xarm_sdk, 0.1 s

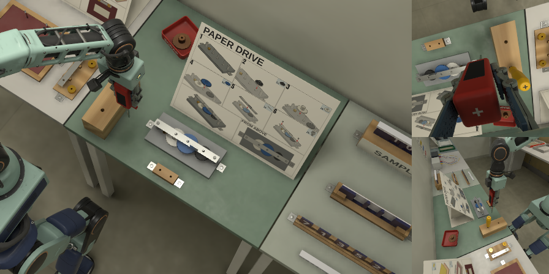R 369 -174 235, 1 -2 -100, 0 100 -2, 41. Base. Camera -175 -644 1746, 34 15 -93, 52 -85 6
arm.set_servo_cartesian([368.8, -173.5, 235.2, -178.7, 0.7, -179.9])
arm.set_gripper_position(255)
base.move(0.0, 0.0, 0.0)

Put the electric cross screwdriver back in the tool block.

arm.set_servo_cartesian([361.3, -127.2, 237.2, -179.0, 0.4, -180.4])
arm.set_gripper_position(196)
